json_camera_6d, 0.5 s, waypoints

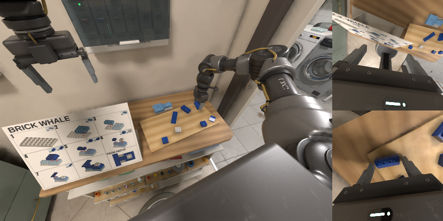R 219 -45 804, 0 67 74, 20 72 -66, 77. L -274 -81 340, 0 67 74, 91 -30 27, 110. Head -24 48. Camera 599, 0 -67 -74
{"right": {"position": [0.219, -0.045, 0.804], "rotation": [0.979, -0.150, 0.139, 0.205, 0.725, -0.658], "gripper": 0.077}, "left": {"position": [-0.274, -0.081, 0.340], "rotation": [-0.407, -0.676, 0.614, 0.913, -0.301, 0.274], "gripper": 0.110}, "head": [-0.419, 0.833]}

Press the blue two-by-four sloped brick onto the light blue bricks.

{"right": {"position": [0.220, -0.043, 0.806], "rotation": [0.979, -0.149, 0.139, 0.204, 0.726, -0.657], "gripper": 0.051}, "left": {"position": [-0.274, -0.081, 0.339], "rotation": [-0.407, -0.676, 0.614, 0.913, -0.302, 0.274], "gripper": 0.110}, "head": [-0.418, 0.834]}
